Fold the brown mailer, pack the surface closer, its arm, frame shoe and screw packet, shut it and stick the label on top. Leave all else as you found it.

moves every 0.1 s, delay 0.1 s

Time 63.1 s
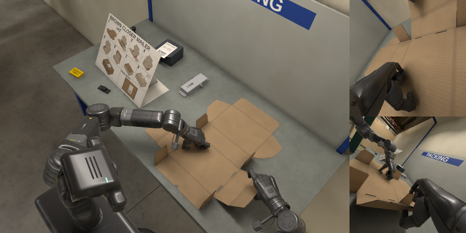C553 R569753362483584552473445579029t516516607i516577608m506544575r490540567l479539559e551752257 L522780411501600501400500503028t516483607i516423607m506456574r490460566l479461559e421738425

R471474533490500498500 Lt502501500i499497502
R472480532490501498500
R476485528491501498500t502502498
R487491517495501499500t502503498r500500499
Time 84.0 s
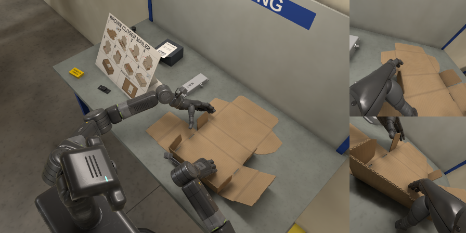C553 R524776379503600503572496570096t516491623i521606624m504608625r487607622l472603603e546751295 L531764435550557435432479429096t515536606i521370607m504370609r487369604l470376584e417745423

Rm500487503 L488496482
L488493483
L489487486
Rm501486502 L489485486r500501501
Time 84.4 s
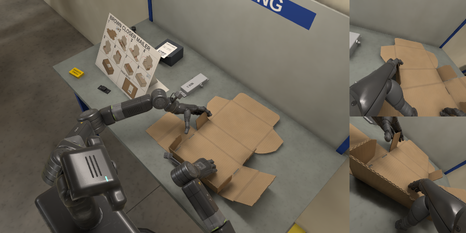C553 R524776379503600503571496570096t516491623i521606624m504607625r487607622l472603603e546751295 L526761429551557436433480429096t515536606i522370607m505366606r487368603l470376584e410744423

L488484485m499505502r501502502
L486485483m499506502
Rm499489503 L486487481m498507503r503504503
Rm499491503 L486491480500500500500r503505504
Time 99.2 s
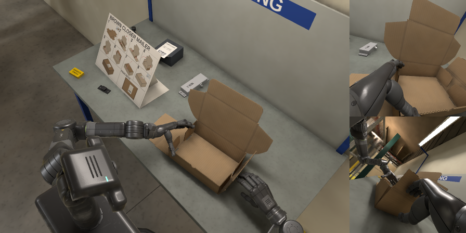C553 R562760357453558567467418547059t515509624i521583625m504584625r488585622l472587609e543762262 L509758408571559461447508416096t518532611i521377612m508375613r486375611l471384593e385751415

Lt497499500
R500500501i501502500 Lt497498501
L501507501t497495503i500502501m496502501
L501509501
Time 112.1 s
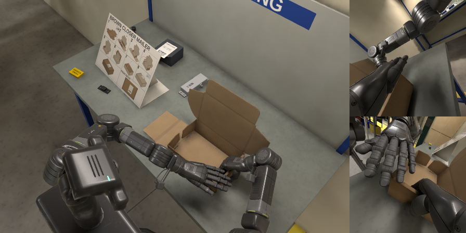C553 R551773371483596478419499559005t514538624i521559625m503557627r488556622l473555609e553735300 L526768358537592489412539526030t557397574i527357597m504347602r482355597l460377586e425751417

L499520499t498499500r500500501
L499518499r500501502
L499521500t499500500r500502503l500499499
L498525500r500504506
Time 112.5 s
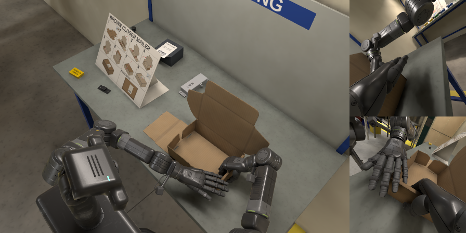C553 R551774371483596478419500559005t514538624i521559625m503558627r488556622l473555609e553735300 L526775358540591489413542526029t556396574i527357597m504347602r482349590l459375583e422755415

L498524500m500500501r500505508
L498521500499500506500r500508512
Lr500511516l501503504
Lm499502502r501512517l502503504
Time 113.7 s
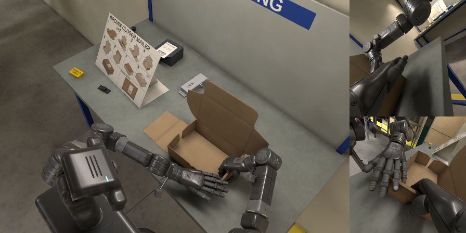C553 R551773371483596478419500559008t513536624i521560625m503558627r488556622l473554609e553735300 L527777358545589490416546527029t556396574i527357597m504347603r481348588l462382589e421757414

Rt500499500i500503500m500503500r500503500l500503500 Lm499500500r503524523l501500500
Rt500497500i500504500m500505500r500505500l500504500 Ll500499499
Rt501490500i500509500m500510499r500510500l500512500 Lr503525523l500498499
Rt502485500i500513500m501514499r500513500l499517500 Lr504526524l500497498
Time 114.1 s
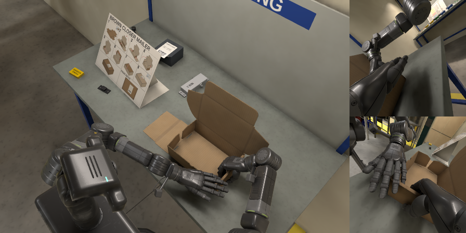C553 R551773371483596478419500559014t513534624i521563625m503562627r488560622l473559609e553735300 L527777358545589490415546527030t556396574i527357597m504347602r481351591l462383590e421757414

Rm501511499l500512500 Lr504524523
Ri500505500r500508500l500510500 Lr503525524l500497497
Lm500499500l499495495
Lr503529526
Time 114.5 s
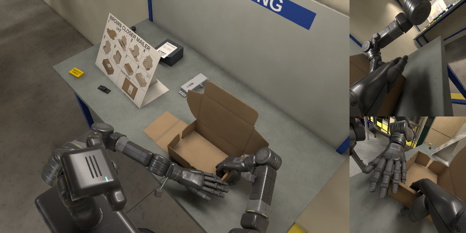C553 R551773371483596478419500559039t515520624i521575625m504575626r488573622l472575610e553735300 L527777358545589490415546527030t556396574i527357597m504347602r482351591l461382590e421757414

Lr504528526l500495495
Ll500495494
Lm499502502
Ll501495494
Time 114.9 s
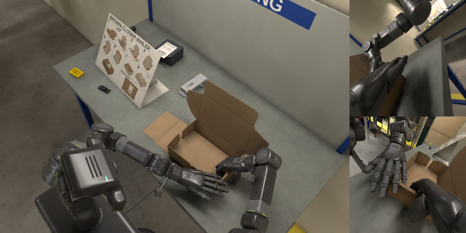C553 R551773371483596478419500559040t515520624i521574625m504575626r488575622l472577610e553735300 L527777358545589490415546527030t556396574i527357597m505346601r482351591l459378586e421757414

Lr503527526
Lm499500499
L497510499r503527526l502498497
L497496500l502499499
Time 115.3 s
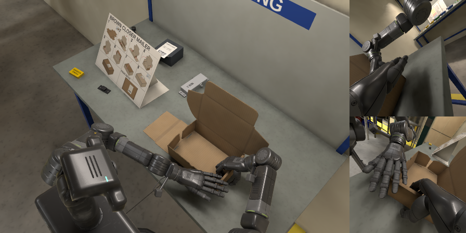C553 R551773371483596478419500559040t515520624i521574625m504575626r488575622l472577610e553735300 L527776358545589490415546527029t556396574i527357597m504347602r482351593l460374582e421756414

L498483500r503525523l501500500
L498475499m501500500r502522518l500502503e516479511
L498468499r501514510l499503504
L498462499r500506504
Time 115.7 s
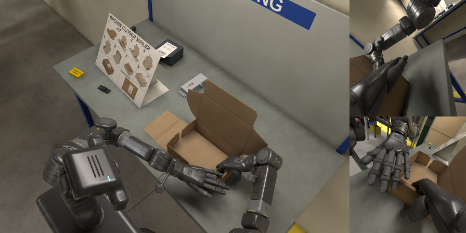C553 R551773371483596478419499559040t515520624i521574625m504575626r488575622l472577610e553735300 L526766358539592489412540526030t556396574i527357597m504347601r485376615l461376583e426750418

L498471499r498486489
L499486499r497479483
hold
hold
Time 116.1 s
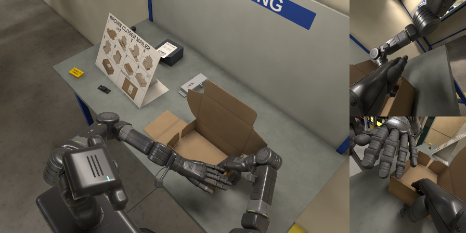C553 R551773371483596478419500559040t515520624i521574625m504575626r488575622l472577610e553735300 L526759358538592489412539526030t555396574i527357597m505347601r482358601l460377585e429746420

Lr500497496
L497496504500499500500
L491486518501497502500
L484475531501495504500
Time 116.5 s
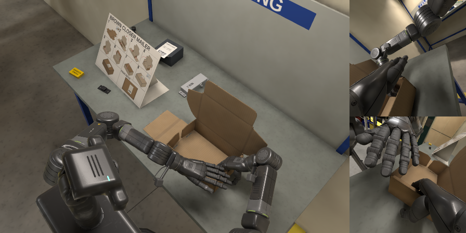C553 R551773371483596478419499559040t515520624i521574625m504575626r488575622l472577610e553735300 L525757361537592490411538524030t555396574i527357597m505347601r482355597l460377585e427744421

L481470538501494504500
L480472538501494504500
L479474538501495505500
L477478539501495505500
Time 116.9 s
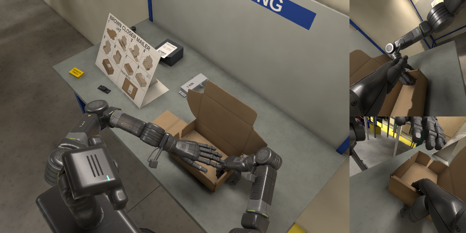C553 R551773371483596478419499559040t515520624i521574625m504575626r488575622l472577610e553735300 L516746378532595494407532518030t555396574i527357597m505347601r482355597l460377585e417732428

L474486541501496505500
L472493540501497506500
L471497540501497506500
L470497540500497506500
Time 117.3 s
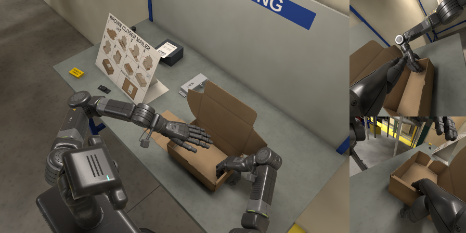C553 R551773371483596478419500559040t515520624i521574625m504575626r488575622l472577610e553735300 L505742395525597497404525513030t555396574i527357597m505347601r482355597l460377585e401724430

L470498540500497506500
L470498541501497506500e466483495
L470498541501497506500e468483494
L473497536501497505500
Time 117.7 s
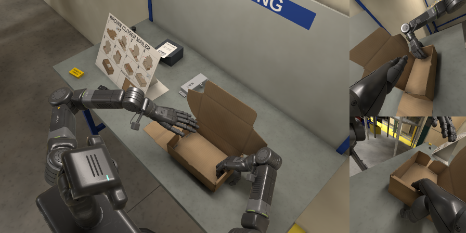C553 R551773372483596478419500559040t515520624i521574625m504575626r488575622l472577610e553735300 L492741413517599498402517509030t555396574i527357597m505347601r482355597l460377585e386718428

L485498519
L495499506
L500499499500500501500
hold
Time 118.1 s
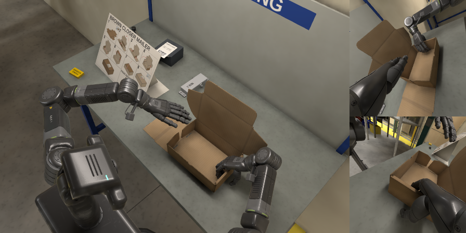C553 R551773372483596478419500559040t515520624i521574625m504575626r488575622l472577610e553735300 L488741418514599499401515508030t555396574i527357597m505347601r482355597l460377585e383716427

hold
L500499498
hold
Lt501500500
Lt514512507i497506507m499512512r500503504l500501501
Lt523538524i493519517m499552525r501529519l501513511
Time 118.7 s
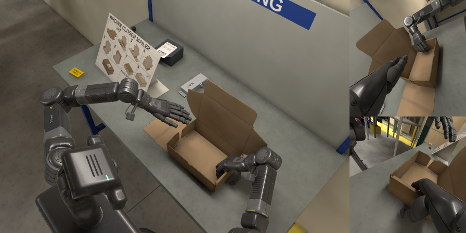C553 R551773372483596478419500559040t515520624i521574625m504575626r488575622l472577610e553735300 L488741418514599499401514507030t557397575i527357597m505347602r482355597l460377585e383716427

Lt509568541i490530523m500595504r504580516l508551518
Lt471589544i491527518m502593463r507598477l516578494
Lt441583528i495521511m502556453r507571449l516567465
Lt448552510l517532458
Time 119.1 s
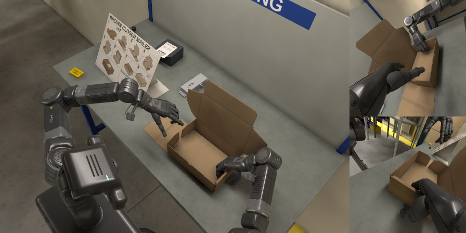C553 R551773372483596478419500559040t515520624i521574625m504575626r488575622l472577610e553735300 L488741418514599499401514507040t559474621i516387621m505450596r488449600l465447595e383716427

Lt470526498r501503480l507505476
Lt489509497m501501494r500500495
R499499499501500499500t500504500i500496500m500495499r500496500l500497500 L499501503500501500500t496496500i500504501l500500497
R497497498505501496500t500505500i500495500m500494499r500495500l500496500 L498507514501503501500t498487501i500509502
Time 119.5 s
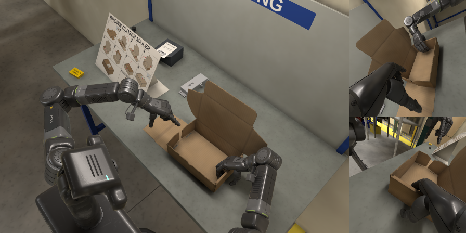C553 R551773372483596478419500559040t515520624i521574625m504575626r488575622l472577610e553735300 L488741418514599499401514508072t516512623i515394624m506456576r490460567l479461561e383716427

R495496498509501494500t500505500i500495500r500495500 L496514525501505502500t499485501i500511501m500500499l500500499
R494496497511501493500t500504500i500495500m500496500r500495500l500496500 L495517529500506502500i500513497
R493496498511501492500t500503500i500495500m500496500r500495500l500496500 L494517530500506502500i500512492
R493496498510501492500t500503500i500495500m500496500r500495500l500496500 L494517530501506502500i500512486
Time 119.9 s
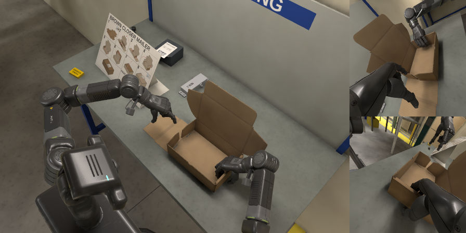C553 R549772372492599490420500560027t515525624i521568625m504568625r488568622l472572610e555738291 L487747429512599498402512515047t515496627i515410624m506457574r490460566l478461560e382718427

R495496498509501493500t500503500i500495500m500496500r500494500l500495500 L495517530501506502500t500501497i501511485
R497497498t500504500i500495500m500496500r500495500l500494500 L495517530501506502500t500497494i500504493
R499499498502500499500t500504500i500495500m500496500r500494500l500494500 L495519528501506502500t501490487i501503496
Rt500504500i500495500m500496500r500494500l501494500 L494521526501505502500t501489484i500501499
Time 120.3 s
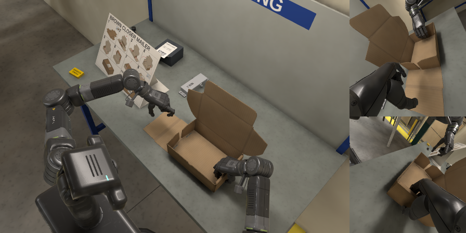C553 R548771372500600499421500561018t515529624i521562626m504563625r488561622l472566610e555740287 L484755441509600498403509523039t515493622i516422609m506457574r490460566l478461560e385721427

R500499499t500504500i500494500m500496500r500494500l501494500 L494524523500504501500t501492491i500500499
Rt500504500i500494500m500496500r500494500l500494500 L493526520500504501500t500494502i501508497m500500498r500500498l501500499
Rt500499500i500494500m500496500r500494500l500494500 L493529518501504501500t500501498i500500499m499500500r499500500l501500500
Ri500499499m500496500l500494500 L494531515501504500500t499497497i500504498m500500499r500500499
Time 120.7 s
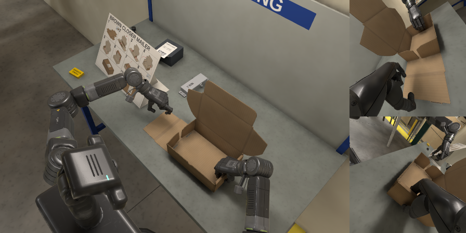C553 R548771372500600500420500561010t515532625i521556626m504558625r488554622l472558610e555740287 L482766451507600497405507530026t516482612i517426607m506457573r490460565l479461559e389725427

Rm500496500 L494527511501503500500t499501494i499496501m500500501r500500501
Rm500496500 L496515505t500500497
Rm500495500 L499504501
Rt501513497i499495498m500499499l500499499
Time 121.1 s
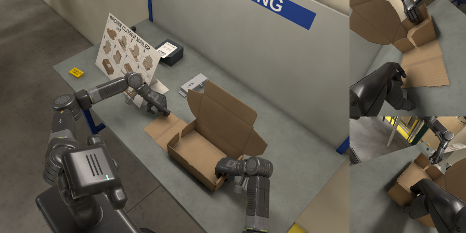C553 R548771372500600500420500561009t515530624i521555625m504553625r488551622l472553610e555740287 L480775456507600498406507533027t516483607i516424607m506457574r490460566l479461559e390728427

Rt503528490i499487495m500495497 L500498498500500500500
Rt505540480i499480491m501492494l500499500
Rt505538480i499478490m501489494r501493497
Rt504537480i499476489m501488494r501492496l500498500
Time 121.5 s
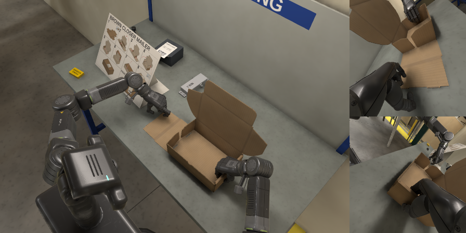C553 R548771372500600500420500561003t516536623i519555625m504553625r488552622l472552609e555740287 L480775455507600497406507533028t516483606i516423608m506457574r490460566l479461560e390728427

Ri500476488 L500498498
Rt504537480
hold
hold
R500501499 L504506499500501500500e505500502
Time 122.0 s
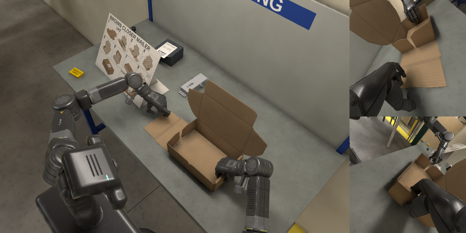C553 R548771372500600500420500561003t516535624i521554625m504552625r487550622l472550609e555740287 L480775455507600497406507533028t516483606i516423608m506457574r490460566l479461560e390728427

R500504499 L508513498500502500500
R500506499 L509512497
R500507498 L507507495
R500508498 L507503492
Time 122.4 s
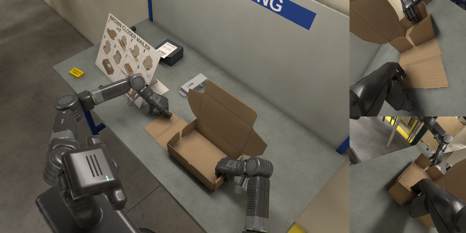C553 R548771372500600500420500561002t516535624i521553625m504552625r487550621l472550609e555741287 L483779455507600497407507535028t516483606i516423608m506457574r490460566l479461560e393729427

L509501490
L507499493
L505499495499500499500
L504497496497500493500
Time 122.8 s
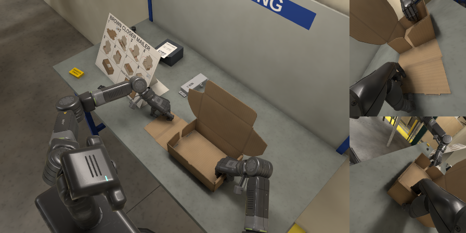C553 R548772372500600500420500561002t516535624i521553625m504552624r487549621l472550609e555741287 L484780453507600498406507534029t515484607i516423608m506457574r490460566l479461560e393729427

L503496496495500487500
L503496496496500489500
R500507499 L503498496t503497499
hold
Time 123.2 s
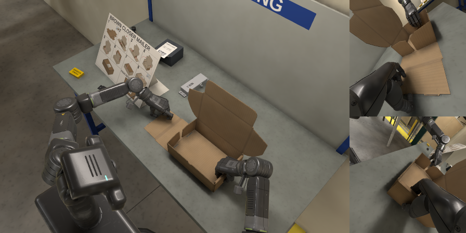C553 R548772372500600500420500561002t516535624i521553625m504552624r487549621l472550609e555741287 L485779453519598493408520534030t514485607i516423608m506457574r490460566l479461560e390731426

Lt504496498
hold
Rt502539479m500491494r501495498 L504498496499500498500t504496498
L504497497498500497500t504496498
L504496497498501496500
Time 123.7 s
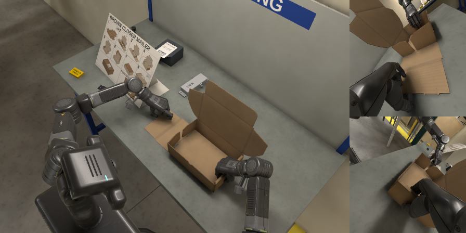C553 R548772372500600500420500561002t516535624i521553625m504551624r487549621l472550609e555741287 L485778453520598493409522534029t515484607i516423608m506457574r490460566l479461560e390732426

L504495496498501495500t504497498
Rm502491496 L504495496497500494500t504497498
L503494496497500492500
L503490495496500489500t504497498
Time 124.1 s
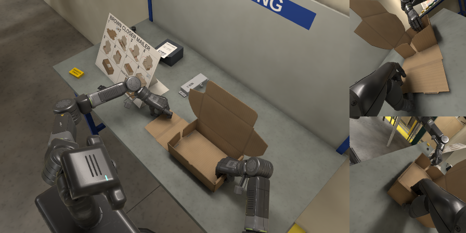C553 R548772372500600500421500561002t516535624i521553625m504551624r487549621l472550609e555741287 L485777453527596490411529534028t516483607i516423608m506457574r490460566l479461560e389733425

L503485494494500485500t504497498
L504482493493500483500
L505480492493500484500
L508479491494500486500t504499499
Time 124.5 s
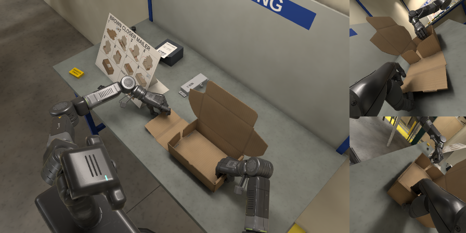C553 R548772372500600500421500561002t516534624i521553625m504551624r487549621l472550609e555741287 L485770453546587483418549531026t516481606i516423608m506457574r490460566l479461560e386735423

L510479489495500488500
L511481487496500491500t503501500e496501498
L513482485497500493500t503502500
L511486487498500495500
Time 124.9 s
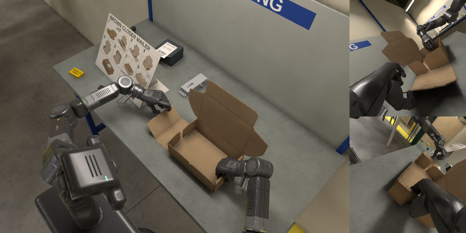C553 R548772372500600500421500561002t516535624i521553625m504551624r487549621l472550609e555741287 L489761449558579478426562528025t517480605i516423608m506457574r490460566l479461560e384736423

L507493492t502503500
Lt501503500
Rt501539480i498477488r501494497 Lt500503500
Lt500503500
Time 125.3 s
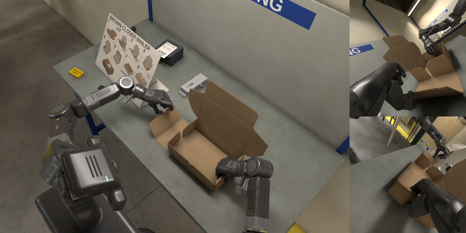C553 R548772372500600500421500561002t516535624i521553625m504551624r487549621l472550609e555741287 L491758447560577477429564527027t518482606i516423608m506457574r490460566l479461560e384736422

Lt500502500
Lt500502500
Lt499502500
L497501503501500504500
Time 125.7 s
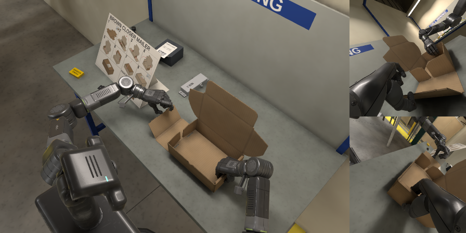C553 R548772372500600500421500561002t516534624i521553625m504551624r487549621l472550609e555741287 L491758447560577477429564527029t517484607i516423608m506457574r490460566l479461560e384736422

L489502512503500509500
L486505517505499513500t500500499
L486513516506500515500t500499500
L489521512506500515500
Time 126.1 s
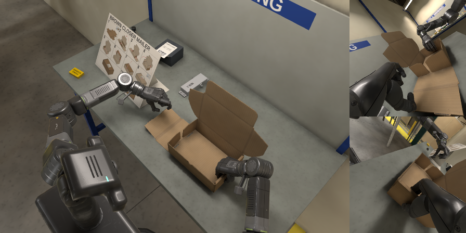C553 R548772372500600500421500561002t516534624i521553625m504551624r487549621l472550609e555741287 L486761452549585481420553530029t517484607i516423608m506457574r490460566l479461560e385732424

L493526509505500515500
Rt500539479m500492496 L497529505505500515500
L501531501506500515500
L503526497505500512500
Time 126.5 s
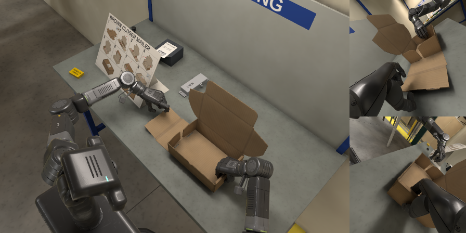C553 R548772372500600500420500561002t516534624i521553625m504551624r487549621l472550609e555741287 L483772455530595488412532534029t516483607i516423608m506457574r490460566l479461560e389732425

L506513495503500507500e506498502
L508504492501500502500
L510499489500500498500
L511498488498500493500
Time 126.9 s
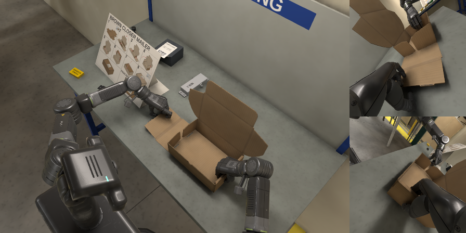C553 R548772372500600500420500561002t516534624i521553625m503551624r487549621l472550609e555741287 L485778453522597491409523534029t516483607i516423608m506457574r490460566l479461560e390732426

L510495489496500488500
L508493490494500484500
L507490492493500482500
L506489493494500484500
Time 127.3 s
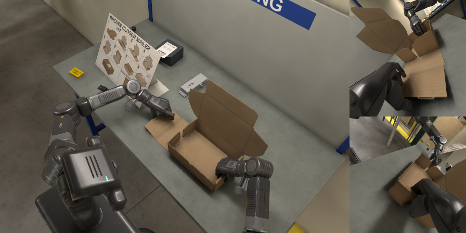C553 R548772372500600500421500561002t516534624i521553625m503551624r487549621l472550609e555741287 L489776448539591485415541533029t516484607i516423608m506457574r490460566l479461560e388736423

L505489494495500488500
L506486493497500492500t499500500
L506482494
L508474492e497489504
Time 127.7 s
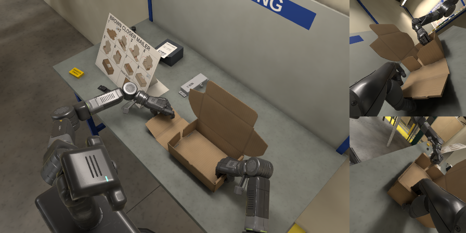C553 R548772372500600500421500561002t516534624i521553625m503551624r487549621l472550609e555741287 L492770446552583480423556530029t516484607i516423608m506457574r490460566l479461560e386738422

Rt500539479i498476487 L512464489t500499499e499484506
L517460484500500501500e502484507
L521462479500500502500
L526466474502500504500
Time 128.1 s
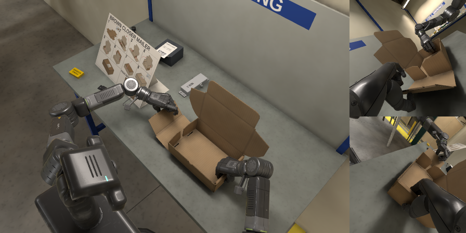C553 R548772372500600500421500561002t516534624i521553625m503551624r487549621l472550609e555741287 L497756441552583480422555530029t515484607i516423608m506457574r490460566l479461560e387732425

L530470470503500508500
L530476470503500510500t502498499
L526483475503499510500
L517490484502499507500
